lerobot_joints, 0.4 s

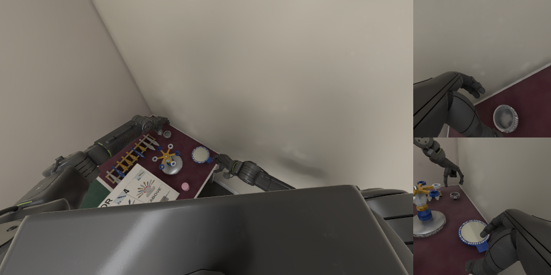R joints -10 39 -44 116 8 -31 63, 322 -59 122, -6 57 -82, 99 10 0, 28, tips 13 11 105, 12 67 106, 6 37 63, -9 34 56, -18 33 50. L joints 40 34 -65 65 50 -31 8, 582 206 90, 0 0 -100, -91 41 0, 64, tips 13 0 105, 20 -77 105, 6 -77 105, -9 -34 56, -18 -33 50. Torso joints 909. Base. Head -5 61. Camera 119 -6 781, 48 -4 -88, -9 -100 0
{"right_j1.pos": -10.0, "right_j2.pos": 39.4, "right_j3.pos": -44.0, "right_j4.pos": 115.5, "right_j5.pos": 8.4, "right_j6.pos": -31.5, "right_j7.pos": 63.4, "right_grip.pos": 35, "right_thumb_x.pos": 12.8, "right_thumb_y.pos": 11.3, "right_thumb_z.pos": 104.9, "right_index_x.pos": 12.1, "right_index_y.pos": 67.1, "right_index_z.pos": 105.5, "right_middle_x.pos": 5.6, "right_middle_y.pos": 36.5, "right_middle_z.pos": 62.6, "right_ring_x.pos": -8.6, "right_ring_y.pos": 33.5, "right_ring_z.pos": 55.8, "right_little_x.pos": -17.7, "right_little_y.pos": 32.8, "right_little_z.pos": 50.4, "left_j1.pos": 40.0, "left_j2.pos": 34.1, "left_j3.pos": -64.8, "left_j4.pos": 64.9, "left_j5.pos": 50.4, "left_j6.pos": -31.1, "left_j7.pos": 7.5, "left_grip.pos": 80, "left_thumb_x.pos": 12.7, "left_thumb_y.pos": 0.3, "left_thumb_z.pos": 104.6, "left_index_x.pos": 20.0, "left_index_y.pos": -76.7, "left_index_z.pos": 105.1, "left_middle_x.pos": 5.5, "left_middle_y.pos": -76.5, "left_middle_z.pos": 105.1, "left_ring_x.pos": -9.0, "left_ring_y.pos": -33.6, "left_ring_z.pos": 55.6, "left_little_x.pos": -18.1, "left_little_y.pos": -32.6, "left_little_z.pos": 50.5, "t1.pos": 909.4, "forward.pos": 0.0, "left.pos": 0.0, "turn_left.pos": 0.0, "pan.pos": -4.9, "tilt.pos": 60.9}

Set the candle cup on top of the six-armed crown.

{"right_j1.pos": -10.1, "right_j2.pos": 39.5, "right_j3.pos": -44.0, "right_j4.pos": 115.5, "right_j5.pos": 8.4, "right_j6.pos": -31.4, "right_j7.pos": 63.4, "right_grip.pos": 35, "right_thumb_x.pos": 13.2, "right_thumb_y.pos": 12.0, "right_thumb_z.pos": 104.8, "right_index_x.pos": 12.1, "right_index_y.pos": 67.3, "right_index_z.pos": 105.6, "right_middle_x.pos": 5.6, "right_middle_y.pos": 36.5, "right_middle_z.pos": 62.3, "right_ring_x.pos": -8.7, "right_ring_y.pos": 34.1, "right_ring_z.pos": 55.0, "right_little_x.pos": -17.8, "right_little_y.pos": 32.8, "right_little_z.pos": 50.0, "left_j1.pos": 40.1, "left_j2.pos": 33.5, "left_j3.pos": -65.4, "left_j4.pos": 63.2, "left_j5.pos": 52.1, "left_j6.pos": -29.9, "left_j7.pos": 5.0, "left_grip.pos": 71, "left_thumb_x.pos": 12.5, "left_thumb_y.pos": -6.6, "left_thumb_z.pos": 105.0, "left_index_x.pos": 19.9, "left_index_y.pos": -73.4, "left_index_z.pos": 105.6, "left_middle_x.pos": 5.5, "left_middle_y.pos": -73.5, "left_middle_z.pos": 105.1, "left_ring_x.pos": -8.0, "left_ring_y.pos": -33.6, "left_ring_z.pos": 55.0, "left_little_x.pos": -18.1, "left_little_y.pos": -32.6, "left_little_z.pos": 49.5, "t1.pos": 909.4, "forward.pos": 0.1, "left.pos": 0.0, "turn_left.pos": 0.0, "pan.pos": -4.9, "tilt.pos": 60.9}
